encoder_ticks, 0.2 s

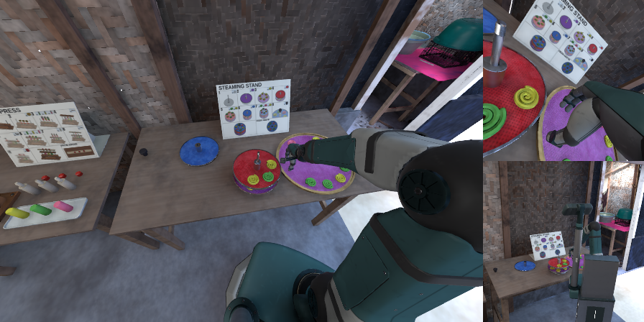R joints -21 11 128 4 0, 497 185 121, 0 0 -100, 93 36 0, 53, tips 15 12 125, 21 80 125, 4 81 125. Torso joints 565. Base. Head 24 53. Camera 8 204 708, 55 25 -80, 41 -91 0
1808,2173,3508,2092,2051,53,15,12,125,21,80,125,4,81,125,565,0,0,2048,2323,2649

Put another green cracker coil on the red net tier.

1876,2194,3532,2045,2047,53,15,12,125,21,80,125,4,81,125,565,0,0,2048,2323,2648
